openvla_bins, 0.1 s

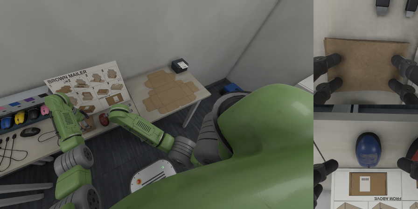R -233 48 709, -29 3 96, -87 42 -28, 77, tips 18 -43 146, 18 49 147, -18 94 135, -18 -71 146. L -480 127 739, 0 56 83, -51 -71 48, 65, tips 18 41 147, 18 -40 147, -18 -40 147, -18 41 147. Base. Camera 1490, 0 -56 -83

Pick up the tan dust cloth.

128 128 128 128 128 128 154 128 128 128 128 128 128 128 128 128 128 128 128 128 130 131 128 128 128 131 128 128 128 128 128 128 128 128 128 128 128 128 128 128 128
